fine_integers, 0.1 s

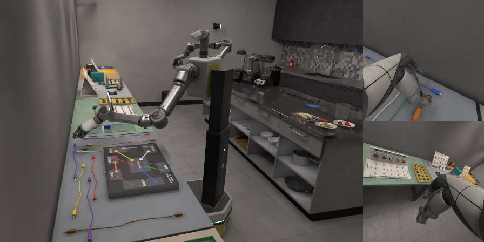R 464 -369 406, -1 7 -100, 100 9 0, 14, tips 16 29 122, 18 72 124, 7 47 80, -11 43 72. L 556 762 87, 62 0 -79, 1 -100 1, 43, tips 12 -9 133, 17 -89 131, 6 -47 80, -11 -43 72. Base. Camera -761 1911 759, 43 -84 -32, -88 -47 4
46360,-36891,40616,-20831,-22798,-715,1447,1615,2903,12205,1777,7236,12374,656,4704,8032,-1083,4324,7158,55571,76167,8701,29684,234,10232,4273,1186,-876,13256,1656,-8874,13078,642,-4665,8001,-1083,-4329,7185,0,0,0

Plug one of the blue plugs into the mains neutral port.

46334,-36895,40614,-20822,-22791,-732,1470,1582,2858,12217,1751,7188,12376,696,4713,8030,-1084,4326,7128,57223,76027,5177,29762,525,10326,3072,1488,-1873,12286,1652,-8258,12426,636,-4693,8065,-1085,-4330,7177,-8,10,-4
